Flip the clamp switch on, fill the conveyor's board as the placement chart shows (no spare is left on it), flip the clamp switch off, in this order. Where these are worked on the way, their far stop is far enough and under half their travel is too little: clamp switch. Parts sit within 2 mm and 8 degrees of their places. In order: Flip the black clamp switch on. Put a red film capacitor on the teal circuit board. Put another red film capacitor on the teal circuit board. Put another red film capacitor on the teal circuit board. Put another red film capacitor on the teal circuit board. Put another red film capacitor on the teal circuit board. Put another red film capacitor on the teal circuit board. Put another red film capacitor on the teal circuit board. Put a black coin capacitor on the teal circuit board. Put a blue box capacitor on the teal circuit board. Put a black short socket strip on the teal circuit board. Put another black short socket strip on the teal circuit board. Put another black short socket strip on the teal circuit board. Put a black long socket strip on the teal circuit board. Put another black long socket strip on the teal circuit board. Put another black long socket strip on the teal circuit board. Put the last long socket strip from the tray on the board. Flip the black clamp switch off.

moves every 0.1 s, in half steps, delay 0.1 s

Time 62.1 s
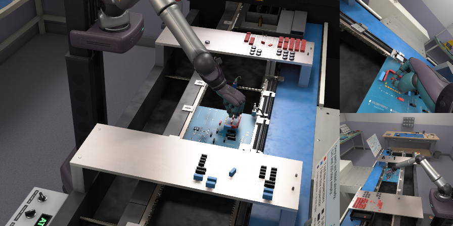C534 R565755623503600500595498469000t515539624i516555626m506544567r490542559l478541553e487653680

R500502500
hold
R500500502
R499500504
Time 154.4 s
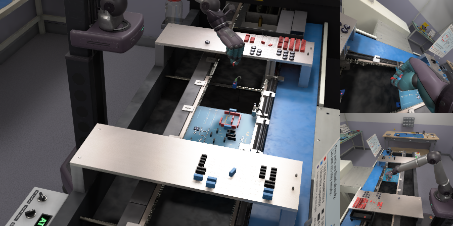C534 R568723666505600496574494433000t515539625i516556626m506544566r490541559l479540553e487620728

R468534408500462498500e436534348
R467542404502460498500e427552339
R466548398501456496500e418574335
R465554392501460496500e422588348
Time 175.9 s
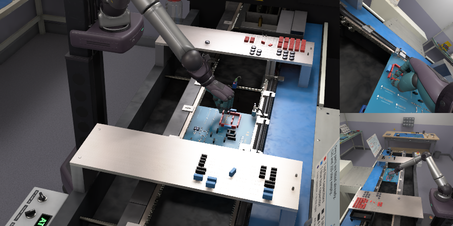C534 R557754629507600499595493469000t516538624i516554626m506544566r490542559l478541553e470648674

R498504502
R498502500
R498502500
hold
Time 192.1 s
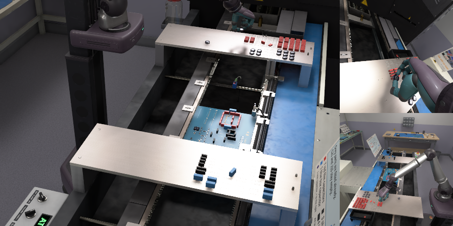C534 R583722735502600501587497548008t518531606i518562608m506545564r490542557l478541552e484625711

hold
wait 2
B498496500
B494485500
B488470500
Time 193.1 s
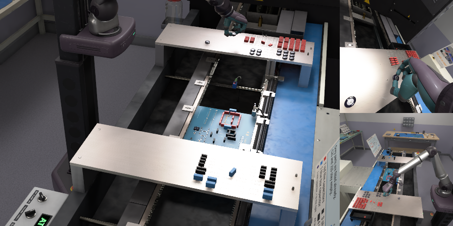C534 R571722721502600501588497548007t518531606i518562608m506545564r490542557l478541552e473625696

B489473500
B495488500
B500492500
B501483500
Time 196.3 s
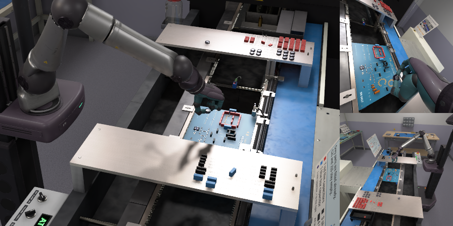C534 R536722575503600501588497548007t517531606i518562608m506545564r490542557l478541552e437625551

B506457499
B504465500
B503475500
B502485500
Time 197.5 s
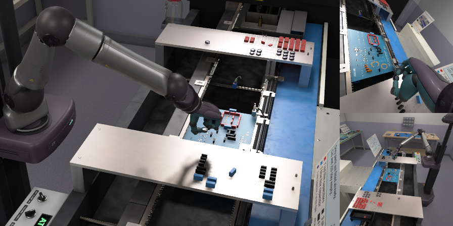C534 R532723553503600501588497548007t517531606i518562608m506545564r490542557l478541552e435625528

R481536547498468502500
R481538549498458502500
R481538547498456502500t501503498
R481538549498454502500
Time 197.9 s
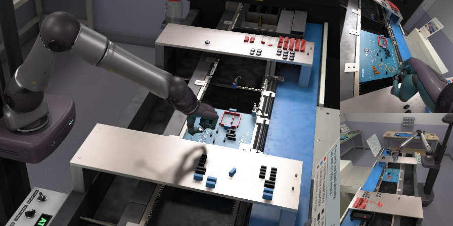C534 R530729560502600500579499561007t517531606i518562608m506545564r490542557l478541552e438628525

R481540547498454502500
R483544545498454502500
R484546541498454500500
R485550537496454501500
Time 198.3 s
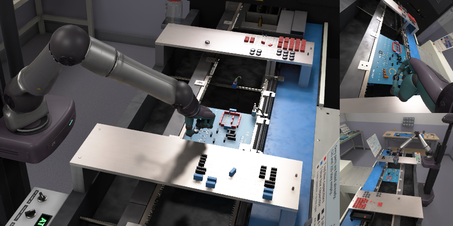C534 R527736568500600499559501581007t518531606i518562608m506545564r490542557l478541552e444635521

R488554530496454501500
R491558520496454501500
R494562511498458500500
R496558503498472500500
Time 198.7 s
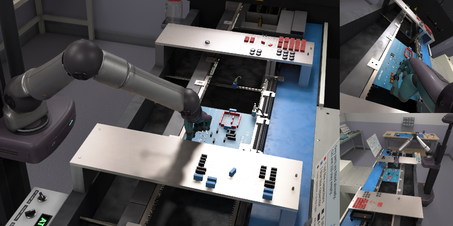C534 R525745574500600497535503594007t518531606i518562608m506545564r490542557l478541552e451644519

R498548500500486500500
R498530500
hold
R498502500500500500500
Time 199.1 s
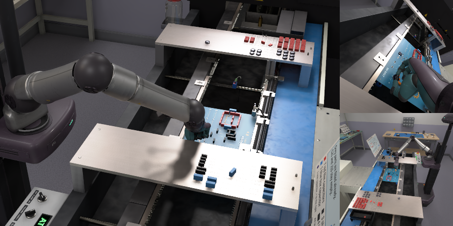C534 R525755574501600496522503597007t518531606i518562608m506545564r490542557l478541552e457652517

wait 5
R498498500
hold
hold
R498506500502496500500
R498512500504494497500
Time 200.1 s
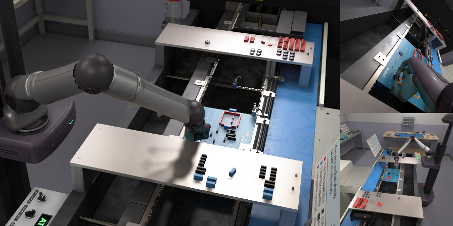C534 R525755575500600496522504597007t518531606i518562608m506545564r490542557l478541552e457652517

R498518500
R498518500
R498514500
R498512498
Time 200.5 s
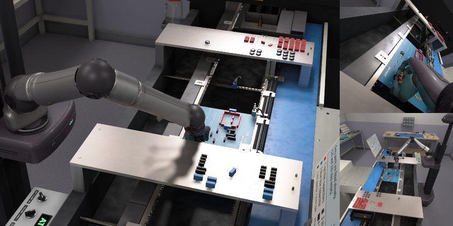C534 R525758575502600498520502598007t518531606i518562608m506545564r490542557l478541552e458655516

R498508498
R498506498
hold
R498502500
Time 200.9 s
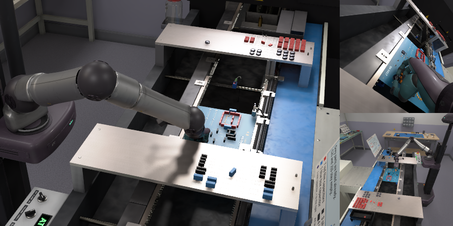C534 R525760575501600498520502598007t518531606i518562608m506545564r490542557l478541552e458656516

hold
R498502500
hold
R500500502
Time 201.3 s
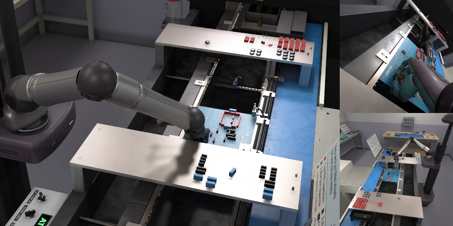C534 R525760575501600498520502598007t518531606i518562608m506545564r490542557l478541552e459656516

R498498502
R496498501
Rt499502499i501495497
R495498497
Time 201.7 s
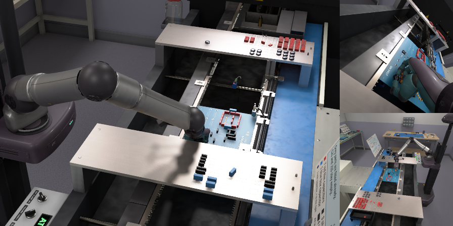C534 R525760575501600498520502598007t518531606i518562608m506545564r490542557l478541552e459656516

R497498496
R499498496
hold
R502500498
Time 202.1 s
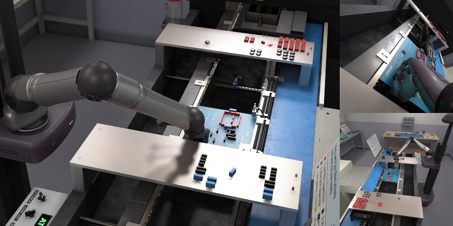C534 R525760575502600498520502598007t517531606i518562608m506545564r490542557l478541552e459656516

R500500500
R498500502
hold
R496500501
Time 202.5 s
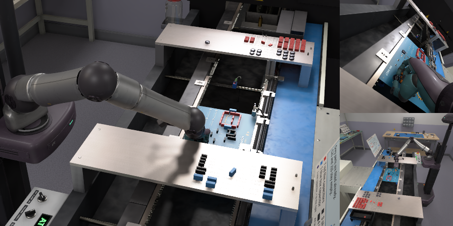C534 R525760575502600498520502598007t517531606i518562608m506545564r490542557l478541552e459656516

hold
hold
hold
R498500500t500502499i501497499
R498502500t500501500i500499500
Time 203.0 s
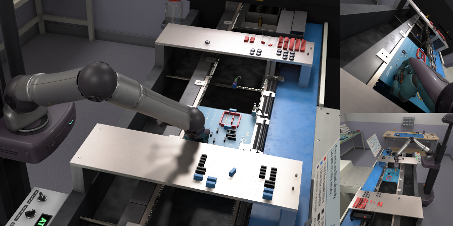C534 R525761575502600498520502598007t517531606i518562608m506545564r490542557l478541552e459656516

Rt500499500i500501500
Rt500497500i500503500
R498494498t499495500i499504500
R498486498
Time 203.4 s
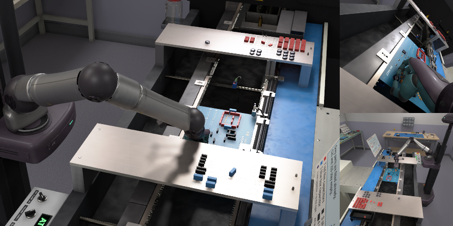C534 R525761575502600498520502598009t517530606i518564608m506545564r490542557l478541552e459657516

R498474498t500498500m500499502r500499502l500499501
R498464500i500501500m500499505r500499504l500500503
R498454500m500500506l500500503
R498448500m500500506l500499503
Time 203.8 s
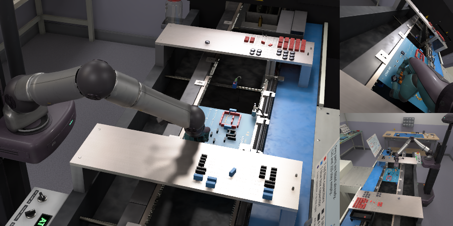C534 R525757575502600498520502598014t517526606i517567608m506544568r490541560l478541554e457653516

R498452498m500500505r500500502l500500503
R496460501r500500502l500500502
R498474500r500500502l500500502
Rm500500501r500500502
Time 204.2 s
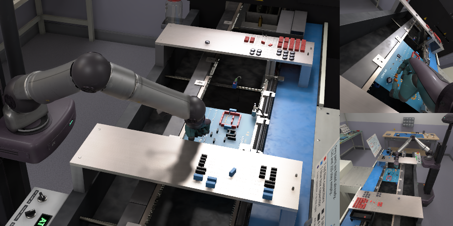C534 R525750575502600498520502598014t517526606i517567608m506544573r490541562l478541557e455650517

R498496498r500500502
hold
Rr500499501l501499501
Rr500499501
Rt501498504i499504505
Rt501488513i498516514
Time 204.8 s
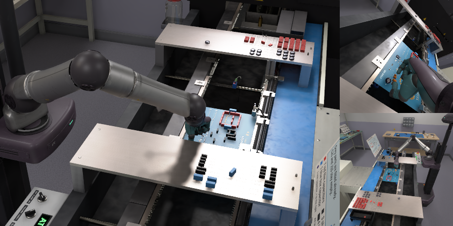C534 R525748575502600498520502598014t517526606i517567608m506544574r490541565l478539559e454649517

Rt500475517i498529516l500500501
Rt499468512i499531509
Rt500475504
Rt498487499i501508498
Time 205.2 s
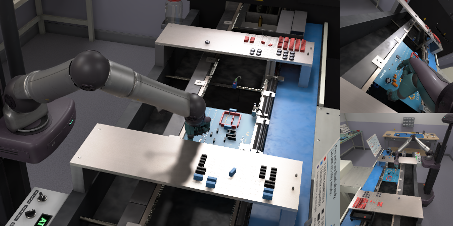C534 R525748575502600498520502598054t517502624i515597625m506544574r490540566l479539560e454649517

Rt498495498
Rt498498499i500501500
Ri500501500
hold
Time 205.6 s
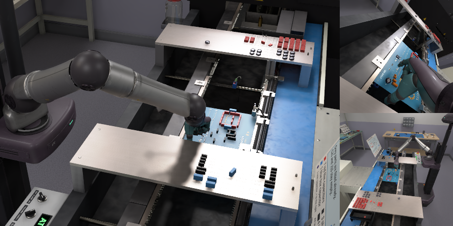C534 R525748575502600498520502598071t516489623i515606623m506544574r490540566l478539560e454649517

hold
R498476500t500504501i500498501
R498454498t500517502i500488501
R497432494502510500500t500517501
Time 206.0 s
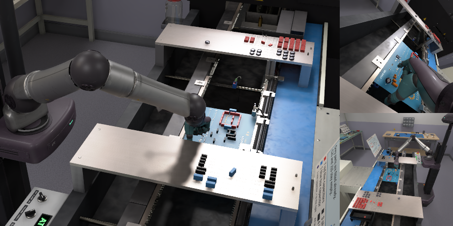C534 R525748575501600498520502598069t515489623i515603625m506544574r490540566l478539560e454649517

R498426490502520500500t500513501i500489500
R498424488502532500500t500511500i500490500
R498428486502540500500t500513500i500489500
R497434480502546500500t500512500i500490500
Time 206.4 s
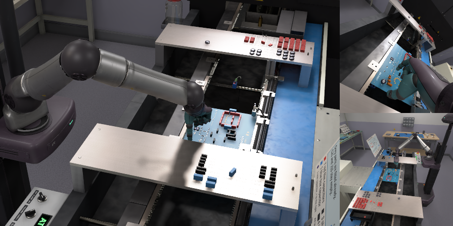C534 R525736574501600498529501596043t515507625i515588626m506544574r490540566l478539560e448641518

R496440472502548500500t500510500i500490500
R496450460500548500500t500509500i500489500
R498458450500546500500t500505499i500492499l500500499
R497470442502546500500t500502500i500495500
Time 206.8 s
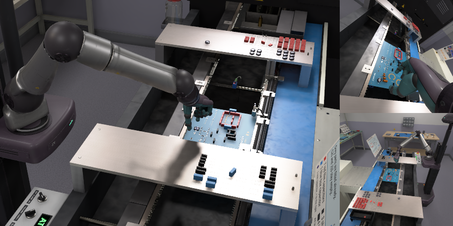C534 R525725569501600499555500584022t515521625i515574626m506544574r490540566l478539560e438630522

R496480436502546500500t500506498i500492498
R496488434502548500500t501516496i502483495m500500497r500500497l501500498
R498492434500548500500t500503499i500496499m500499500r500500501l501500500
R498496434500546500500t500495502i499507502m500500501r500500501
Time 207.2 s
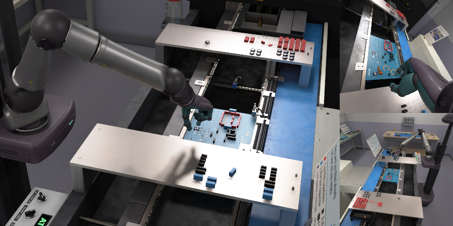C534 R525721559501600500576500565008t515530623i516562624m506544573r490540565l478539559e431624525

R498498434500546498500
R496498434500546498500t500495501l500500501
R496498434500548498500
R496498434500548498500
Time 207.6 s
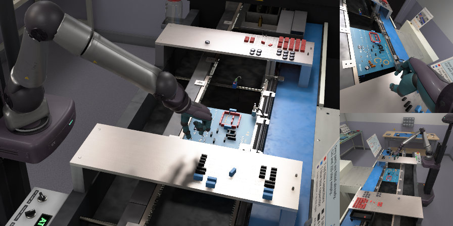C534 R525721547501600500591499541016t515525625i515568625m506544574r490540566l479539559e427621529

R496498434500548498500
R496498434500546498500
R496498434500546498500
R496498434500546500500
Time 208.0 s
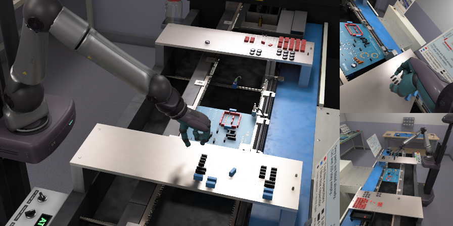C534 R525721536502600500599498514016t515525624i515569625m506544574r490540566l479539560e426618535

R496498434500546500500
R498498432500546498500
R497500430500544498500
R498500419500530498500
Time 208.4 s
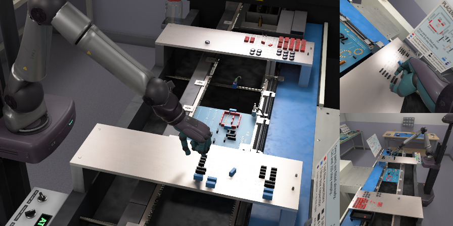C534 R525721524502600500599498486016t515525624i515569625m506544574r490540566l479539560e427616542

R497502413
R496510424
R496516446
R496512472
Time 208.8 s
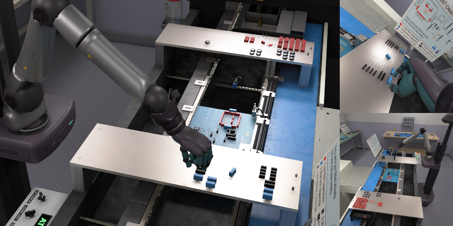C534 R525722510503600500596497473016t515525624i515569625m506544574r490540566l479539560e429618540

hold
hold
hold
R498496500t500505500i500495500
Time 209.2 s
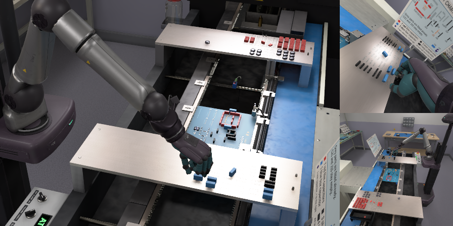C534 R525723507503600500596497473016t515525624i515569625m506544574r490540566l479539560e430619537

R498492500500496500500
R498492500498472500500i500495500e486508464
R498496500498442500500i500498500e473522419
R498498498498418500500t500507499i501492498m500500499r500500499l500500499
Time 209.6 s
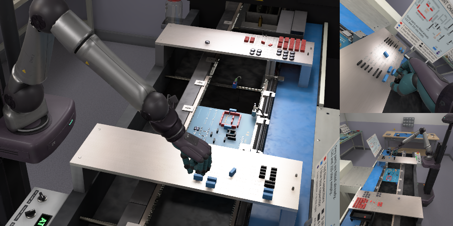C534 R525722507502600499598498482009t515530624i515564626m506544574r490540566l479539560e429619535

R498498498498396500500t500502500i500498500m500499500r499500500l500499500
R498494498498382500500t500507498i501491498m500500499r500500499l500500499
R498496498500372500500t500499500i500501500m500500501r500500501l500500501
R498496498500370500500i499503501
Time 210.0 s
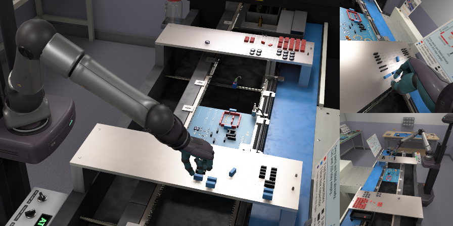C534 R525722507502600498591499542000t515535623i516557624m506543574r490540565l479539559e425627515

R498498498500368500500t500497501
R499500504500378500500
R505508519502416502500i500501500
R509512533507458505500
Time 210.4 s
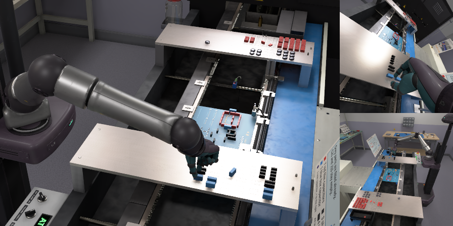C534 R525722507503600500538499593005t515532624i515561626m506544575r490540566l478539560e433644502

R507510531
R503504518
hold
hold
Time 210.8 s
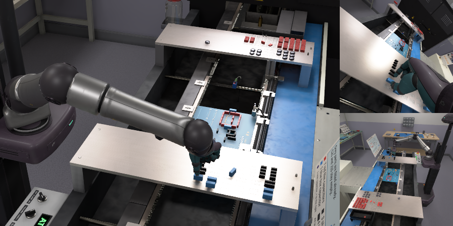C534 R526724512501600503528497596005t515532624i515562626m506544575r490540566l478539560e439649501

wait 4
R498500502
hold
hold
hold
R498506500500498500500
R498516500
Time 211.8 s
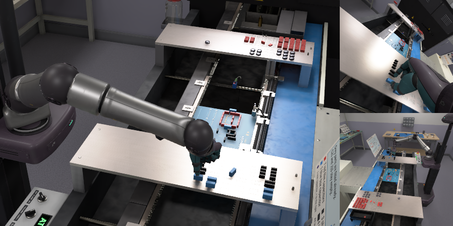C534 R527724512501600503528497596005t515532624i515562626m506544575r490540566l478539560e439650501

R498524500
R498524500
R498520500
R498514500
